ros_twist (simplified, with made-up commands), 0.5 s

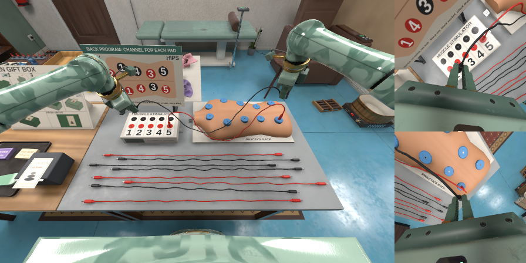R 592 -336 232, 11 -23 -97, 80 -55 22, 10. L 546 248 198, 36 -12 -93, -79 -56 -23, 10. Base. Head 0 53. Camera 132 0 593, 61 0 -80, 0 -100 0

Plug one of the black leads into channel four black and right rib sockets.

right_twist: {linear: {x: 0.113, y: 0.109, z: 0.011}, angular: {x: 0.52, y: -0.34, z: -0.34}}
right_gripper: {position: 0.000}
left_twist: {linear: {x: 0.077, y: -0.075, z: 0.014}, angular: {x: -0.51, y: -0.33, z: 0.33}}
left_gripper: {position: 0.000}
cmd_vel: {linear: {x: 0.000, y: 0.000}, angular: {z: 0.000}}
head: {pan: 0.00, tilt: 0.00}
